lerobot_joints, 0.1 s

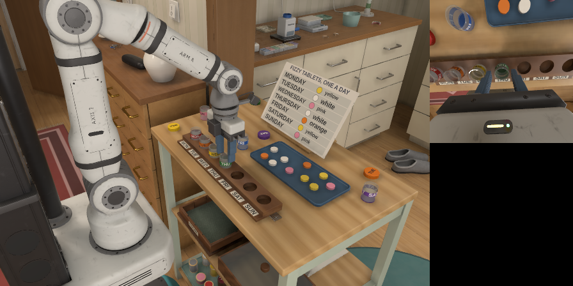R joints 6 -5 133 0 53 -6, 376 -33 60, 0 0 -100, 0 -100 0, 43. Torso joints 319. Base. Camera -87 -713 627, 45 71 -54, 84 -54 -2
{"j1.pos": 5.9, "j2.pos": -5.5, "j3.pos": 132.7, "j4.pos": -0.2, "j5.pos": 52.5, "j6.pos": -6.0, "grip.pos": 39, "t1.pos": 318.5, "forward.pos": 0.0, "left.pos": 0.0, "turn_left.pos": 0.0}

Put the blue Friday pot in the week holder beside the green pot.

{"j1.pos": 3.7, "j2.pos": -5.3, "j3.pos": 127.9, "j4.pos": -0.2, "j5.pos": 57.3, "j6.pos": -3.9, "grip.pos": 47, "t1.pos": 318.5, "forward.pos": 0.1, "left.pos": 0.0, "turn_left.pos": 0.0}
